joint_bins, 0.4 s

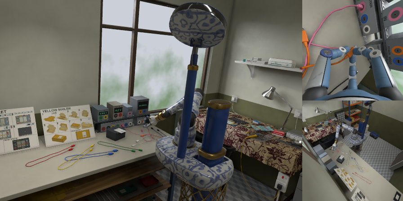R joints 64 66 50 111 -21 -10 13, 627 -93 72, 73 31 -61, 61 -70 37, 11, tips 0 -16 145, 7 4 142, -13 7 145. Torso joints 529. Base. Camera -873 1087 818, 75 -61 -26, -61 -79 9

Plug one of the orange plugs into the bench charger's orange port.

96 117 93 92 168 130 147 0 128 132 126 126 126 127 132 125 125 128 128 128 128
